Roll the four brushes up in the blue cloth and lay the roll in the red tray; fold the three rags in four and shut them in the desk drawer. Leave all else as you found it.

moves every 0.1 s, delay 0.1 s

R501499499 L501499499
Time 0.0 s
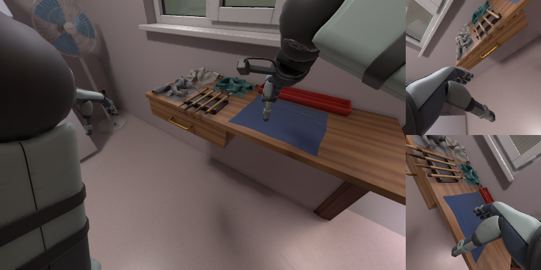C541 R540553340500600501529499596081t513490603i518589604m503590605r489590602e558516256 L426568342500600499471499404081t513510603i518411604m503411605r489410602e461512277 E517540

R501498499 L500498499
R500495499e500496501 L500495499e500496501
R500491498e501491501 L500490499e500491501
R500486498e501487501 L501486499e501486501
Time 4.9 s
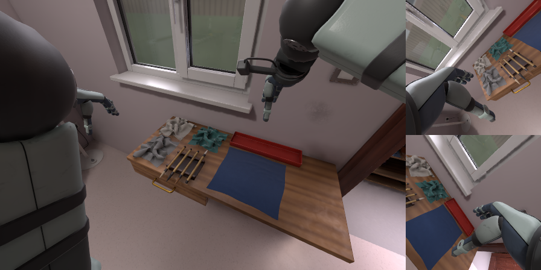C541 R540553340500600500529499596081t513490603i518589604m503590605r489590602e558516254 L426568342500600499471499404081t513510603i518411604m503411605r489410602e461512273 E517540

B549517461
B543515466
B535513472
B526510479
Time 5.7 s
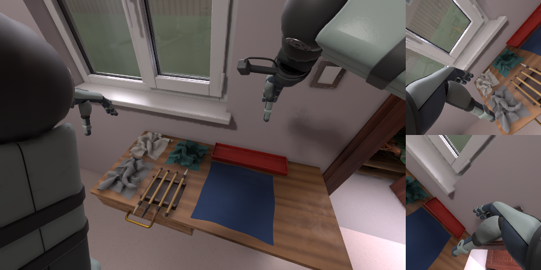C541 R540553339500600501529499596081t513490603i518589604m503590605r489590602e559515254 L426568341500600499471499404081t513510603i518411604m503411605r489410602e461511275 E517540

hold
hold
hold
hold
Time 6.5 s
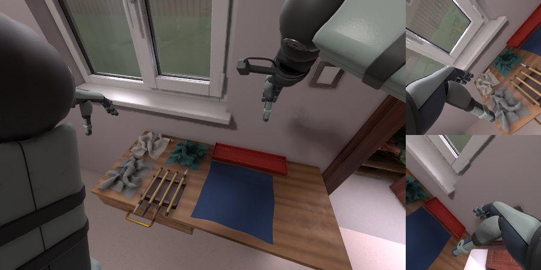C541 R540553340500600501529499596081t513490603i518589604m503590605r489590602e558516256 L426568342500600499471499404081t513510603i518411604m503411605r489410602e461512277 E517541

E477550
E473559
E479547
hold
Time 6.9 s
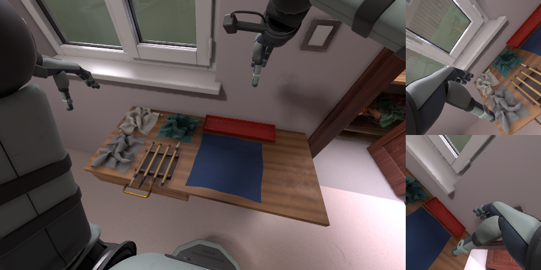C552 R530550346500600501520499598081t513490603i518589604m503590605r489590602e556512263 L417564337501600499480499402081t513510603i518411604m503411605r489410602e457508275 E512551

hold
hold
hold
hold
hold
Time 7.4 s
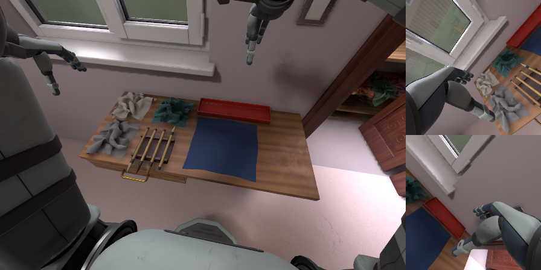C555 R527549347500600501517499598081t513490603i518589604m503590605r489590602e555511266 L414563335501600499482499402081t513510603i518411604m503411605r489410602e456507275 E510555

L508511499500507500500t500499500i500501500m500501500r500501500e496499499
L515523499500514500500t500496501i500504501m500504500r500505500e494500501
L518529499500518500500t500493501i500507501m500508500r500508500e493502505
L518529499500518500500t500491501i500509501m500510500r500510500e491501505
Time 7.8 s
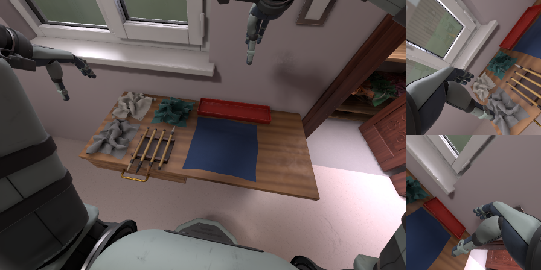C555 R527548347500600501517499598081t513490603i518589604m503590605r489590602e555511266 L417569336501600499470499405081t513508604i518414605m503413605r490413602e455507275 E510555

L519529500500518500500t500489500i500510500m500511500r500510500e492502508
L519528499501517500500t500489500i500510500m500511500r500510500
L518529499500517500500t500489500i500510500m500511500r500510500
L518528499500517500500t500489500i500511500m500511500r500511500e489506511
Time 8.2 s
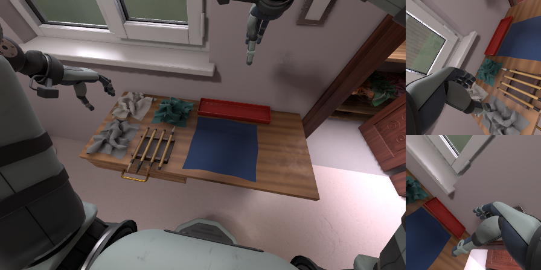C555 R527549347500600501517499598081t513490603i518589604m503590605r489590602e555511266 L425582336500600499446500416055t513495605i518427606m503427605r490426602e452508278 E510555

L518528500500518500500t500489500i500511500m500511500r500511500e489506511
L518528499500518500500t500490499i500504499m500502499r500505500e492509515
L518529499500517500500t500502500i500501500m500501500r500501500e490509515
L519528500501517500500t500501500i500502500m500502500r500502500e490509515
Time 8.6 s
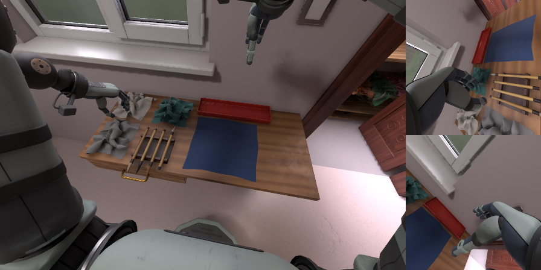C555 R527548347500600501517499598081t513490603i518589604m503590605r489590602e555511266 L432593336500600499428499431033t513483604i518438605m503437605r490437602e448511283 E510555

L519528500501518500500t500499500i500501500m500500501e494512519
L519528499500518500500t501481496i500510498m500504499
L518528499500517500500t500499500i500501500m500501500
L518529499500517500500t500497500i500502500m500503500e493515517
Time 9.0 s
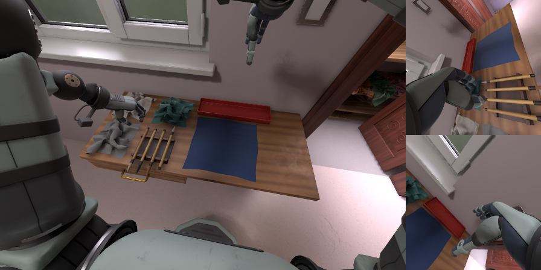C555 R527549347500600501517499598081t513490603i518589604m503590605r489590602e555511265 L440607336500600499411500455022t513475603i518443604m503439605r490439602e445516291 E510555

L518529499500517500500t499507502i500496501m500500501e494516516
L518528499500517500500e499519519
L519528499500518500500t500504500
L519528500501518500500
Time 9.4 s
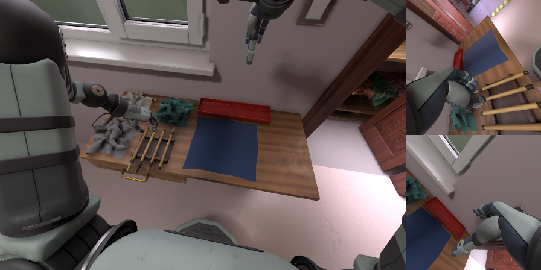C555 R527548347500600501517499598081t513490603i518589604m503590605r489590602e555511265 L448620336500600499402500479029t512481605i518440605m503439606r490439602e444523298 E510555

L519528500501517500500
L518528499500517500500
L518528499500517501500
L517526499500516501500
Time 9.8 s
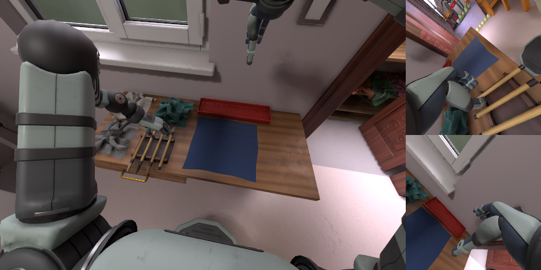C555 R527548347500600501517499598081t513490603i518589604m503590605r489590602e555511265 L454631336501600500400501502030t513482604i518439605m503439606r490439602e446533306 E510555

L511516499500510500500
hold
hold
L500499498501500500500
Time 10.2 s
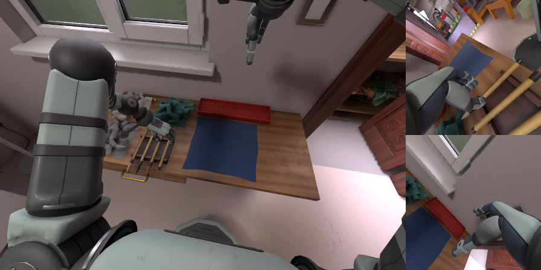C556 R527549347500600501517499598081t513490603i518589604m503590605r489590602e555511265 L459638336500600499401500517030t513482604i518439605m503439606r490439602e449539310 E510555

hold
hold
hold
hold
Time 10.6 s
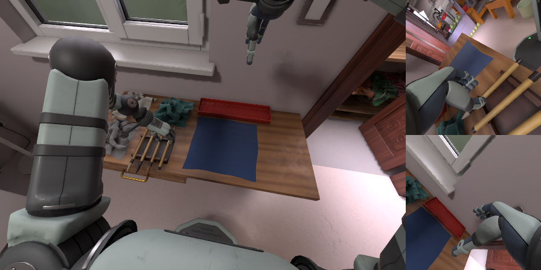C555 R527548347500600501517499598081t513490603i518589604m503590605r489590602e555511265 L459638337500600500401500517030t513482604i518439605m503439606r490439602e449539310 E510555

L501498498
hold
hold
hold
L500506498
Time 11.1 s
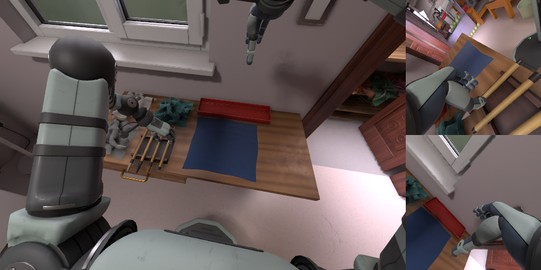C555 R527548347500600501517499598081t513490603i518589604m503590605r489590602e555511265 L459638336500600500401500517030t513482604i518439605m503439606r490439602e449539310 E510555

L500513498
L500517498
L500516498
L500516498
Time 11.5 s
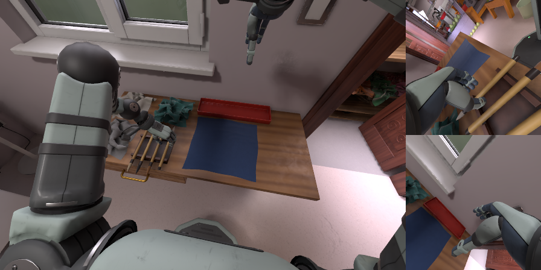C555 R527548347500600501517499598081t513490603i518589604m503590605r489590602e555511265 L459644336500600500401500517030t513482604i518439605m503439606r490439602e449542312 E510555

L501515498
L501509498
hold
hold
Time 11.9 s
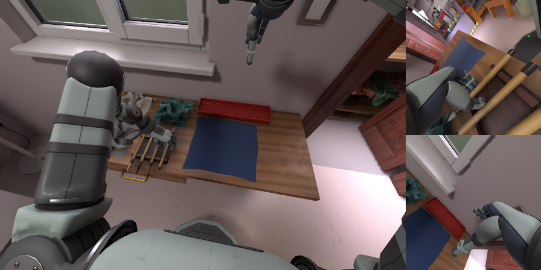C555 R527548347500600501517499598081t513490603i518589604m503590605r489590602e555511265 L459649336500600500401500517030t513482604i518439605m503439606r490439602e448547314 E510555

Lt500499500i500502500m500503499r500502500
Lt500495500i500505500m500506499r500505500
Li500505500r500505500
Lt500496500i500506500m500505500r500505500
Lt500496500i500506500m500504500r500505500
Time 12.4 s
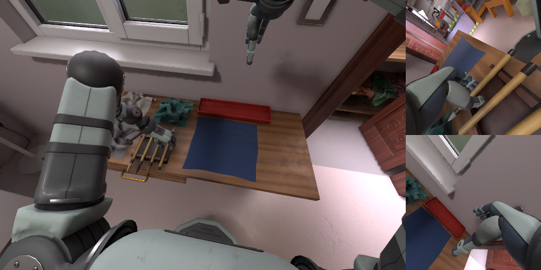C555 R527548347500600501517499598081t513490603i518589604m503590605r489590602e555511265 L459649336500600500401500517021t513478604i518444605m504445605r490444602e448547314 E510555

Li500506500m500504500r500505500
Lt500497500i500506500m500505500r500505500
Lt500496500i500506500m500504500r500505500
Lt500496500i500506499m500505500r500505500
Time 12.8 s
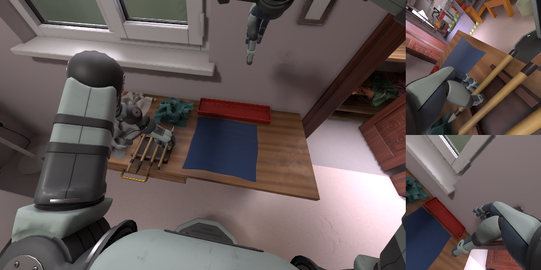C555 R527548347500600501517499598081t513490603i518589604m503590605r489590602e555511265 L459649336500600500401500517012t513475604i518451606m504450605r490450602e448547314 E510555

Lt500496500i500501499m500505500r500506500
Lt500501500m500505500r500501500
Lt500495498i500504499m500500499r500502499
Lt501489496i500507498m500501498r500503499
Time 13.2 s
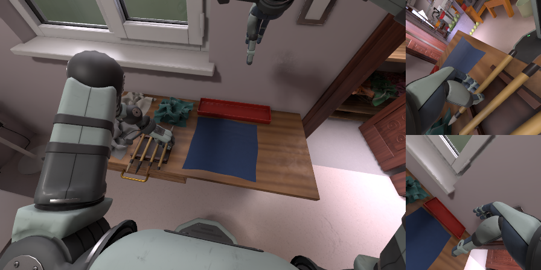C555 R527548347500600501517499598081t513490603i518589604m503590605r489590602e555511265 L459649336500600500401500517009t513475605i518453605m503454606r489453603e448547314 E510555

Lt501484495i499509497m500502498r500502499
Lr501503499
hold
Li500505498m500501499
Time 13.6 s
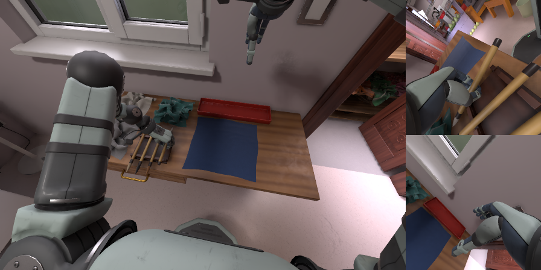C555 R527548347500600501517499598081t513490603i518589604m503590605r489590602e555511265 L459649336500600500401500517000t512465602i517458604m503455604r490456602e448547314 E510555

Li500506498m500501500
Lm500501500
L500498499t502493498m500501500
L500491499i499506498m500502500
